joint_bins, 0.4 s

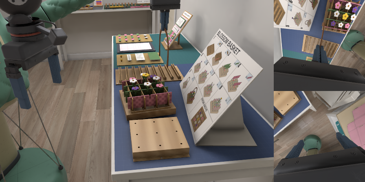R joints -21 131 29 114 126 -77 38, 645 -362 266, 0 0 -100, 0 -100 0, 110. L joints 118 38 -104 88 111 -95 -18, 834 200 279, 0 0 -100, -92 -40 0, 2. Torso joints 486. Camera 984 -756 516, -24 84 -48, 96 26 -3

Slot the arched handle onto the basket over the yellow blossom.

128 128 128 128 128 128 128 255 133 105 134 128 139 128 158 0 128
